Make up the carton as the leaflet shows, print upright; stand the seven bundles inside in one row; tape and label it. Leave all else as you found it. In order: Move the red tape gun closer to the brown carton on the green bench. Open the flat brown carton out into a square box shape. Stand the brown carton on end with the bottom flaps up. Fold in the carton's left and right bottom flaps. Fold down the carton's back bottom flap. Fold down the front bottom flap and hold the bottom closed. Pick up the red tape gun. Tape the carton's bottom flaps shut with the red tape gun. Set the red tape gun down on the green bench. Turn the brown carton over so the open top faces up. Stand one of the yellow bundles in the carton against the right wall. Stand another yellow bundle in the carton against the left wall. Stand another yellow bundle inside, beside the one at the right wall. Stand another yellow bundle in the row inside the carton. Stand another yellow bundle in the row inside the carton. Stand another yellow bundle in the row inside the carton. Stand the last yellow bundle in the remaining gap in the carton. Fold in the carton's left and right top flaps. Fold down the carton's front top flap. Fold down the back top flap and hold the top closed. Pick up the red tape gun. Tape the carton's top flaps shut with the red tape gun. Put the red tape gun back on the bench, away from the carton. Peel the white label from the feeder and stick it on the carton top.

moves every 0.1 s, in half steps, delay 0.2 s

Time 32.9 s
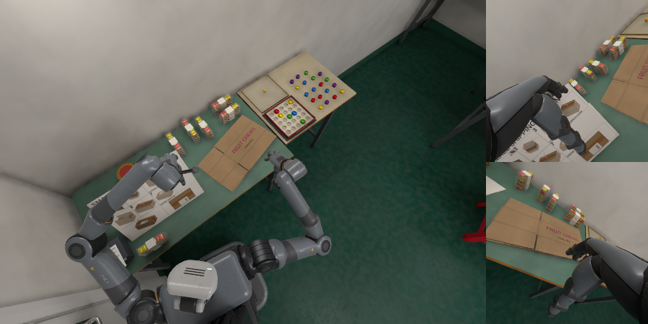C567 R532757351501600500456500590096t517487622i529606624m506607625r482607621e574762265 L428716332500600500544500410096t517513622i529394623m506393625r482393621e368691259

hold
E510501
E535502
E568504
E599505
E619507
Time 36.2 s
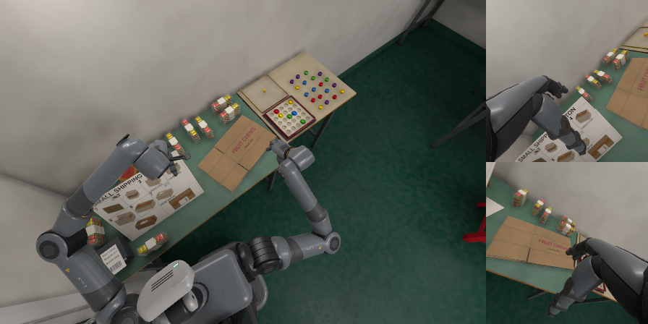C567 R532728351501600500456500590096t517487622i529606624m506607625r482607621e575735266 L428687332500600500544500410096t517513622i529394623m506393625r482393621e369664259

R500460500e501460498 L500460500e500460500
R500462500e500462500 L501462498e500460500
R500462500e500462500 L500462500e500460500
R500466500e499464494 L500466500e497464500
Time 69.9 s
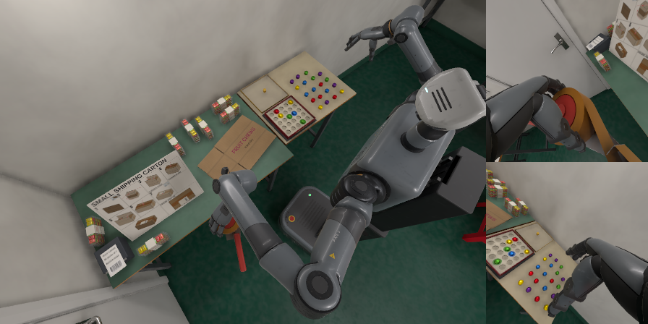C567 R630694469501600501424500565096t517487622i529606623m506607625r482607621e704697406 L478717285507600494569499572096t517511622i529393622m506391625r482395621e535638233

R500542500e500544500 L502540500i500522504m497520501e500544500
R500540500e500542502 L502538500i501521504m497520501e502544498
R502542500e500542500 L500538500i501521504m497520501e502542498
R502544500e500544498 L500540500i501521505m497520502e500542500
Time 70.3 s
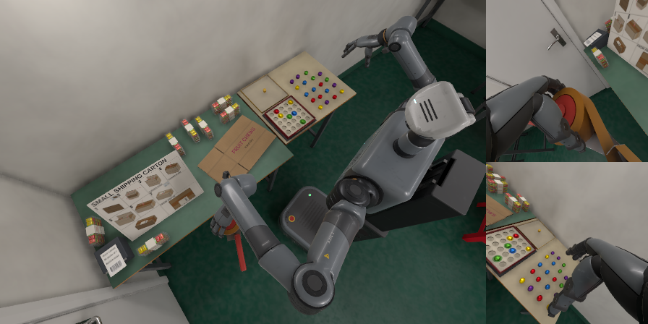C567 R630703469501600501424500565096t517487622i529606623m506607625r482607621e704707406 L478727285507600494569500572096t517511622i529394622m506392625r482395621e534648233

R502542500e500542500 L502538500i501521505m497520501e500542500
R500542500e500542500 L502540500i501521505m497520501e500542500
R500540500e500540502 L500536500i501522505m497520501e500542500
R502540500e500542502 L500536500i501523504m497520501e500542500
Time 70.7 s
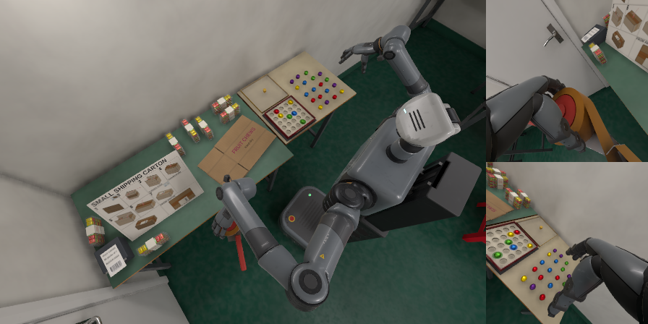C567 R630713469501600501424500565096t517487622i529606623m506607625r482607621e704716406 L478736285507600494569500572096t517511622i529393622m506392625r482395621e534657233

R502544500e500544500 L502542500i501523504m497520501e500544500
R502544500e500544500 L502542500i501522504m497520501e500544500
R500544500e500544500 L500540502i501521504m497520501e500544500
R500542502e500542500 L500540500i501521505m497520502e500544500
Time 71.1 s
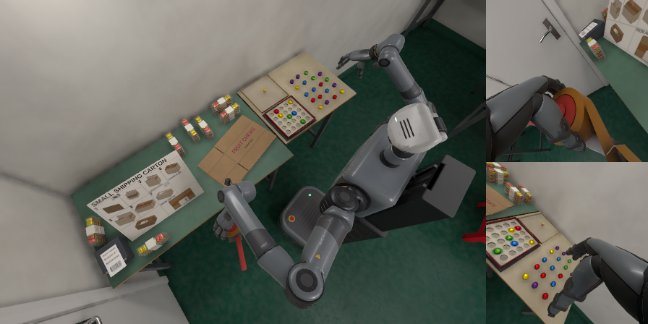C567 R630721469501600501424500565096t517487622i529606623m506607625r482607621e704725406 L478744285507600494569500573096t517511622i529394622m506392625r482395621e535666233

R500544500e500542500 L502540500i501521505m497520502e500542500
R502542500e500542500 L502538500i501521505m497520501e502542500
R502542500e500544500 L502538500i501522505m497520501e502544500
R502542500e498544502 L500538500i501523505m497520501e502544498
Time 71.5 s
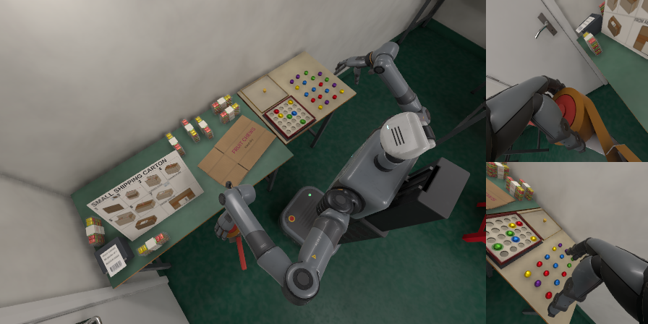C567 R630732469501600501424500565096t517487622i529606623m506607625r482607621e704735406 L478755285507600494569500572096t517511622i529393622m506391625r482395621e534676233

R500536500e498542504 L500534500i501523505m497520501e502544498
R500528500e498536506 L500526500i501523504m497520501e504540498
R502522500e500524504 L500518500i501523504m497520501e502528498
R502512500e500512500 L502508500i501523504m497520501e500514500
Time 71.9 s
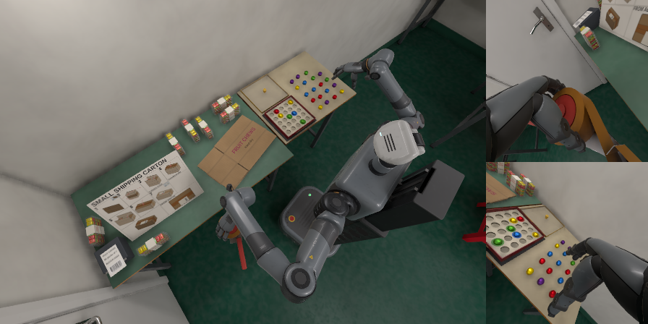C567 R630740469501600501424500565096t517487622i529606623m506607625r482607621e703744406 L478763285507600494569500573096t517511622i529393622m506392625r482395621e535685233

Li501521504m497520501
Li501521505m497520501
Li501521505m497520501
Li501521505m497520501
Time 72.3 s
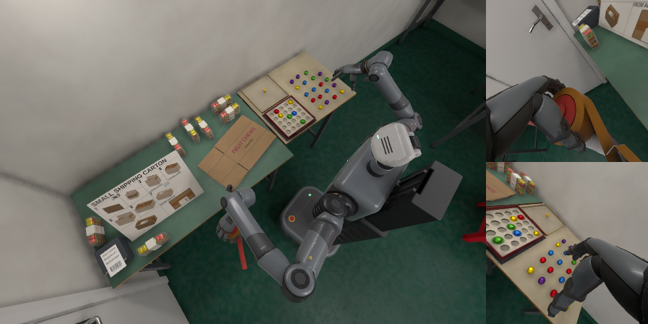C567 R630742469501600501424500565096t517487622i529606623m506607625r482607621e703748407 L478765285507600494569500573096t517511622i529394622m506392625r482395621e535689232

Li501523505m497520502
L492500508500506500500i501523505m497520502
L469500523500520500500i501523504m497520501
L449502534500534500500i501523505m497520501
L441502538500538500500i501523505m497520501
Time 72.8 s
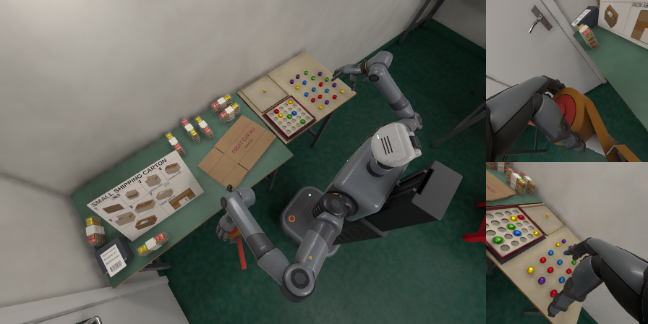C567 R630742469501600501424500565096t517487622i529606623m506607625r482607621e703748407 L477766286507600494570499571096t517511622i529393622m506392625r482395621e535689233

L443502538500538500500i501522504m497520501
L443500540500538502500i501523504m497520501
L443500540500538502500i501523504m497520501
L443500540500538502500i501521504m497520501
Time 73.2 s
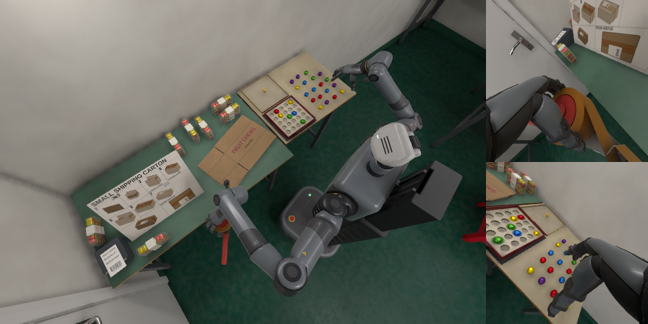C567 R630742469501600501424500565096t517487622i529606623m506607625r482607621e703748407 L467767293506600493585499553096t517511622i529393622m506392625r482395621e529689237

L443502538500540502500i501521505m497520501
L443502536500538502500i501521505m497520501
L447502536500538502500i501521505m497520501
L453506533500536502500i501523505m497520501
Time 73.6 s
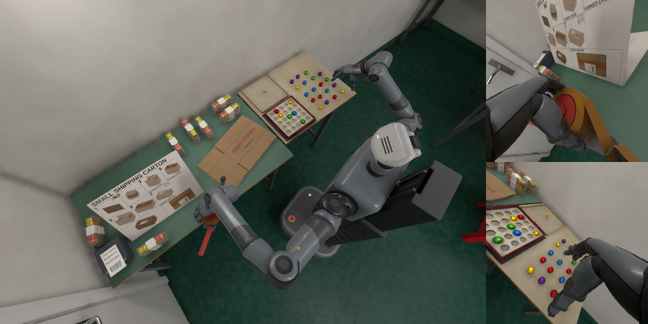C567 R630742469501600501424500565096t517487622i529606623m506607625r482607621e703748407 L453768302503600491597499523096t517511622i529394622m506392625r482395621e524690241

L463518525500528502500i501523505m497520501
L476538515502514500500i501523504m497520501
L486550510i501523504m497520501
L494542504i501523504m497520501
